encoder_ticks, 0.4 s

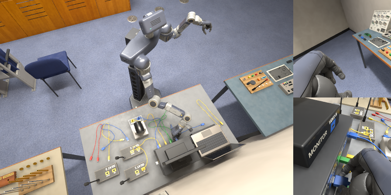R joints 32 51 -48 44 -10 -93 142, 567 -493 128, 35 -33 -88, -67 -74 1, 3, tips 6 37 121, 15 65 126, 7 45 63, -10 43 56, -22 42 51. L joints 79 60 -31 120 40 -102 43, 409 473 475, 47 2 -88, -61 -72 -34, 14, tips 15 -27 124, 15 -67 125, 6 -43 74, -10 -40 66, -22 -39 60. Torso joints 709. Base. Camera 439 -821 1477, -20 38 -90, 88 47 0
2411,2628,1503,2547,1934,990,3664,3,6,37,121,15,65,126,7,45,63,-10,43,56,-22,42,51,2950,2734,1692,3417,2500,892,2541,14,15,-27,124,15,-67,125,6,-43,74,-10,-40,66,-22,-39,60,709,0,0,2048

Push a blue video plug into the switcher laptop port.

2392,2647,1507,2509,1938,1019,3668,0,18,65,109,23,25,107,7,45,63,-10,44,56,-22,42,51,2949,2734,1691,3415,2499,894,2540,14,14,-27,125,15,-67,125,7,-44,74,-10,-40,66,-21,-40,59,709,0,0,2048
